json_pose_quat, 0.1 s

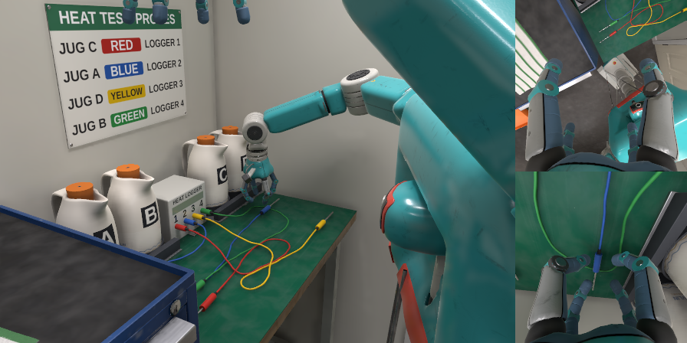R 428 -606 61, -4 -16 -99, 59 -80 11, 44, tips 0 -29 123, 29 0 123, 0 29 123, -29 0 123. L 417 -37 543, 0 0 -100, 0 -100 0, 126, tips 0 73 123, 73 0 123, 0 -73 123, -73 0 123. Base. Camera 230 468 532, 18 -92 -34, -98 -19 0
{"right": {"position": [0.428, -0.606, 0.061], "rotation": [0.070, 0.948, 0.307, -0.042], "gripper": 0.044, "thumb": [0.000, -0.029, 0.123], "index": [0.029, 0.000, 0.123], "middle": [0.000, 0.029, 0.123], "ring": [-0.029, 0.000, 0.123]}, "left": {"position": [0.417, -0.037, 0.543], "rotation": [0.002, 1.000, 0.000, 0.000], "gripper": 0.126, "thumb": [0.000, 0.073, 0.123], "index": [0.073, 0.000, 0.123], "middle": [0.000, -0.073, 0.123], "ring": [-0.073, 0.000, 0.123]}, "base": [0.000, 0.000, 0.000]}

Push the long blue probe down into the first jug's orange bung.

{"right": {"position": [0.426, -0.609, 0.055], "rotation": [0.068, 0.962, 0.261, -0.046], "middle": [0.000, 0.029, 0.124]}}
